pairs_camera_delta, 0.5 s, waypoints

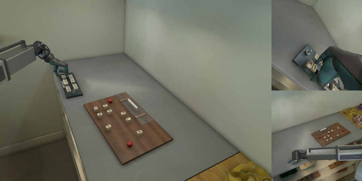R -477 -93 1243, 7 93 35, 89 -22 41, 13, tips 15 24 121, 15 71 123, 7 32 77, -8 29 71, -18 31 61. Base. Camera 654, 6 -84 -54

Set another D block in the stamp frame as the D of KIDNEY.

position x=+39 y=-3 z=-55 rotation rx=+2.1 ry=-10.9 rz=-5.4 grip=+1 thumb thumb_x=+0 thumb_y=+0 thumb_z=+0 index index_x=+0 index_y=+0 index_z=+0 middle middle_x=-1 middle_y=+2 middle_z=+7 ring ring_x=+0 ring_y=+1 ring_z=+6 little little_x=+0 little_y=+1 little_z=+9 | base forward=+0 left=-1 turn_left=+0.0
